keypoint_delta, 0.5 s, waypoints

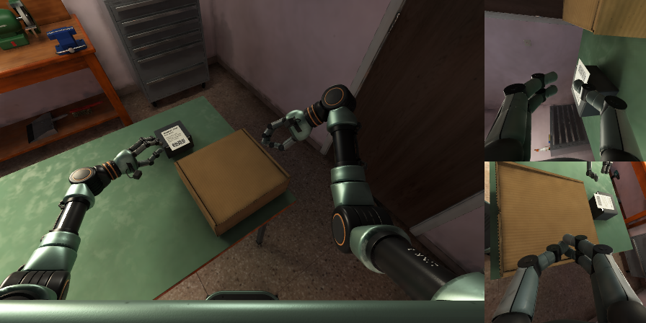R 83 531 455, -72 69 1, -40 -42 82, 0, tips 0 -4 145, 12 4 146, -12 5 146. L -300 599 490, 67 17 72, -11 99 -12, 23, tips 0 21 145, 12 -20 146, -12 -20 146. Base. Head 0 54. Camera 733, 0 81 58, 100 0 0

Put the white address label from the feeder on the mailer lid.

R500500500t500500500i500499500m500499500 L501549507501492501499500499t500497500i500503500m500501501 B500500500
